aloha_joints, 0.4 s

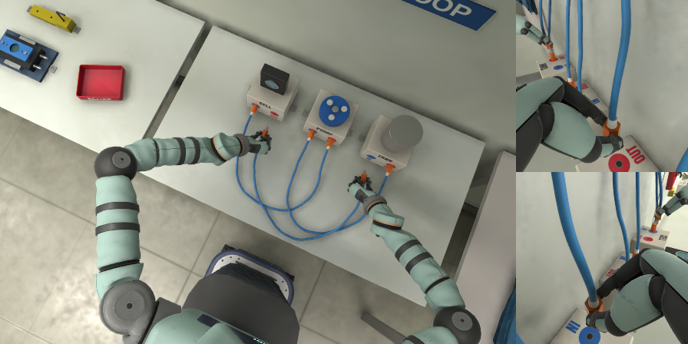R joints 73 56 -94 89 37 -13 -10, 596 -170 56, 73 -10 -67, 1 99 -14, 4, tips 6 26 104, 13 49 105, 5 38 53. L joints 78 55 -102 89 10 -9 19, 599 164 60, 75 8 -65, 1 99 14, 5, tips 14 -27 104, 13 -51 106, 6 -38 52. Torso joints 271. Base. Camera 287 47 1214, 17 7 -98, 41 -91 0
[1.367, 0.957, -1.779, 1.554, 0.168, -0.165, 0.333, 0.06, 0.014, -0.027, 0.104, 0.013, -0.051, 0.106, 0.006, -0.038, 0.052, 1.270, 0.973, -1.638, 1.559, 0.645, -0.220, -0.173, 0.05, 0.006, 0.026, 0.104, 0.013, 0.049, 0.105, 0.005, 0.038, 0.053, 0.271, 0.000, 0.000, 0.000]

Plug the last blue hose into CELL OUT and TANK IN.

[1.364, 0.957, -1.778, 1.553, 0.166, -0.165, 0.333, 0.00, 0.014, -0.035, 0.102, 0.014, -0.043, 0.103, 0.006, -0.038, 0.052, 1.246, 0.962, -1.624, 1.546, 0.629, -0.218, -0.175, 0.00, 0.009, 0.037, 0.101, 0.015, 0.040, 0.102, 0.005, 0.038, 0.053, 0.271, 0.000, 0.000, 0.000]
